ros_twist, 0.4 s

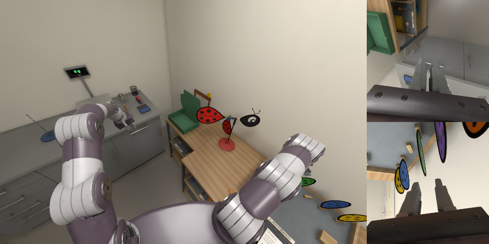R 219 -782 226, -26 -66 -71, 93 -37 0, 30. L 614 215 369, 33 -18 -93, -31 91 -29, 12. Base. Camera 25 -16 937, 71 -12 -69, -17 -99 0

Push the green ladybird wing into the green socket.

right_twist: {linear: {x: -0.012, y: -0.013, z: -0.028}, angular: {x: 0.00, y: 0.00, z: 0.00}}
right_gripper: {position: 0.030}
left_twist: {linear: {x: 0.000, y: 0.000, z: 0.000}, angular: {x: 0.00, y: 0.00, z: 0.00}}
left_gripper: {position: 0.012}
cmd_vel: {linear: {x: 0.000, y: 0.000}, angular: {z: 0.000}}
